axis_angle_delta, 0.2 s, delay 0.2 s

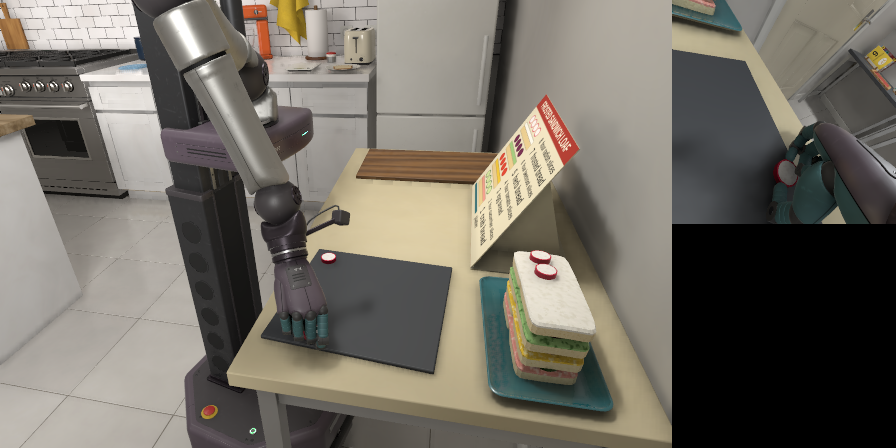R 384 -317 3, 0 0 -100, 71 -71 0, 16, tips 17 24 106, 17 68 107, 6 43 71, -10 40 63, -21 39 57. Base. Camera 683 -800 522, -40 78 -47, 90 44 -4

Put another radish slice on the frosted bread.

position: 0.5 0.1 1.7; rotation: 0.18 0.20 0.96 0.3; gripper: 1.4; thumb: 0.0 0.1 0.0; index: 0.0 -0.2 0.0; middle: 0.0 0.1 -0.1; ring: 0.0 0.1 0.0; little: 0.0 0.0 0.0
base: 0.0 0.0 0.0
